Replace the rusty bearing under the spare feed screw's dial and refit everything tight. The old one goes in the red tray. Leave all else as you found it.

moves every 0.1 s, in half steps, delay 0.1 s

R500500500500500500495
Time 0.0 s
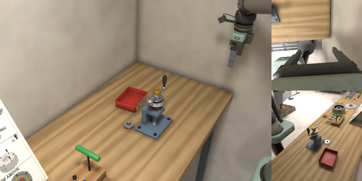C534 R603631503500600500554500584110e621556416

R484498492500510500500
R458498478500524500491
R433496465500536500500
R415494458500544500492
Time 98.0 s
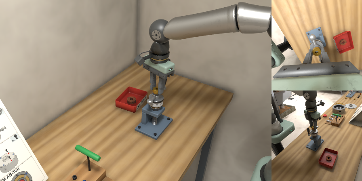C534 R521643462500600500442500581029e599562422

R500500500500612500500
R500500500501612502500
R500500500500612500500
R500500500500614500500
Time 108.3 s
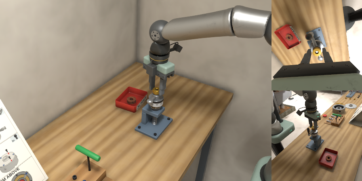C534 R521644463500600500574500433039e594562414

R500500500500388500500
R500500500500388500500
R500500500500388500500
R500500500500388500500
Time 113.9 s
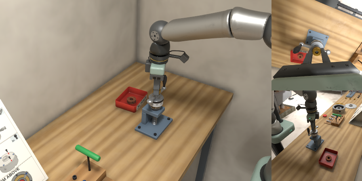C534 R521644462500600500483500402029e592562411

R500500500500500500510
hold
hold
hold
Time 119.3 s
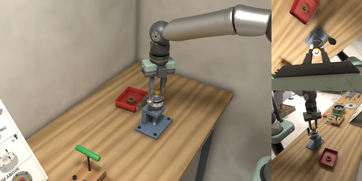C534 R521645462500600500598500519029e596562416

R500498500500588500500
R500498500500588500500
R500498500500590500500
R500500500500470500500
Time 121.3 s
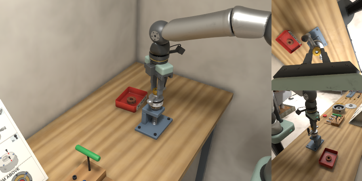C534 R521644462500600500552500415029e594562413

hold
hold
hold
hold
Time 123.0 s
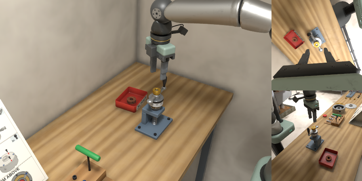C534 R521626462500600500552500414050e597561412

hold
hold
hold
hold
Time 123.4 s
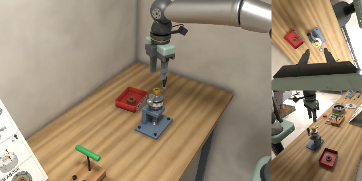C534 R521626462500600500552500414050e597561412

done
